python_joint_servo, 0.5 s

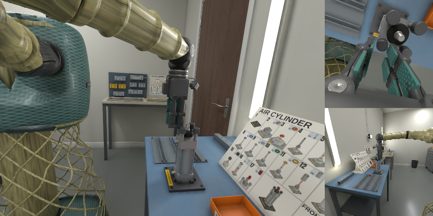R joints 120 72 60 122 97 84 45, 596 -381 219, 0 0 -100, 4 -100 0, 26. Torso joints 715. Base. Camera 471 -862 376, 16 96 -22, 99 -15 6
arm.servo_j([2.102, 1.253, 1.041, 2.127, 1.694, 1.472, 0.788])
arm.gripper.move(0.026)
torso.move(0.715)
base.move(0.000, 0.000, 0.000)

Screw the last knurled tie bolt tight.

arm.servo_j([2.106, 1.265, 1.037, 2.115, 1.694, 1.475, 0.229])
arm.gripper.move(0.012)
